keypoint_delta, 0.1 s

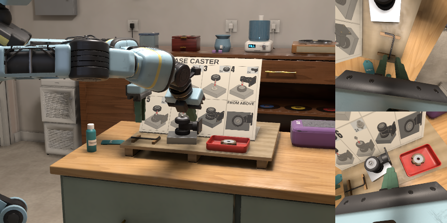R 80 350 1436, 29 77 56, 89 -1 -46, 0. L -94 368 1499, 0 100 -1, -29 -1 -96, 22. Base. Camera 1154, 0 23 97, 100 1 0

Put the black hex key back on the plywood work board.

R499499500496500501504500497 L500500500 B500500500
